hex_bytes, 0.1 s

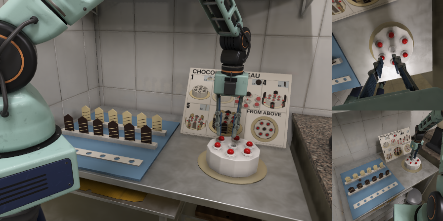R 201 317 729, 2 100 0, 95 -1 -30, 34. Base. Camera 1251, 1 33 94, 100 -2 0

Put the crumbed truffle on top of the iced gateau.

8456A3808800800800C16800800800
